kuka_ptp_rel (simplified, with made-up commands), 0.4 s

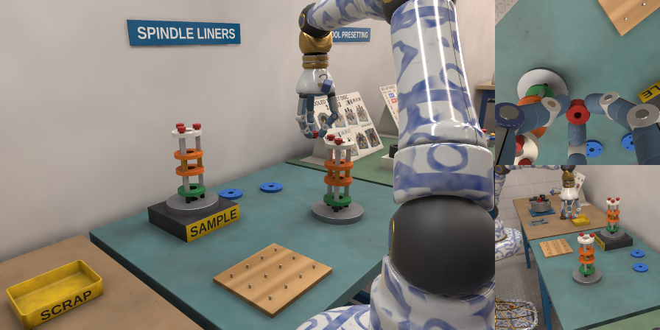R joints 59 31 36 71 -18 84 -48, 467 -312 1100, 0 0 -100, 92 38 -1, 16, tips 0 -16 146, 14 8 147, -15 8 146. Torso joints 520. Base. Camera -64 400 1289, 70 -65 -29, -68 -73 -4

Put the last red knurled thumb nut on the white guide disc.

PTP_REL {A1 0.01, A2 -0.10, A3 0.02, A4 0.12, A5 0.02, A6 -0.04, A7 0.04}
GRIP(2.0)
SET_index({index_x 0.9, index_y 0.1, index_z 0.2})
SET_middle({middle_x -0.5, middle_y 1.0, middle_z -0.1})
SET_base({forward 1.8, left -91.1, turn_left 0.69})
